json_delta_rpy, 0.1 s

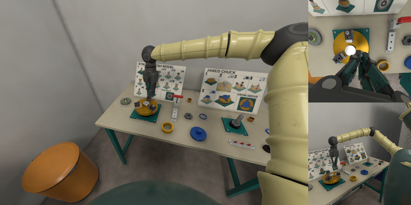R 696 41 188, 0 -1 -100, -54 -84 0, 6. Base. Camera 136 3 567, 77 3 -64, 3 -100 0

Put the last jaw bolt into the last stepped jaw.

{"arm": {"position": {"x": -1.2, "y": 11.1, "z": 1.0}, "rotation": {"roll": 0.0, "pitch": 0.0, "yaw": 7.7}, "grip": 0.00}}
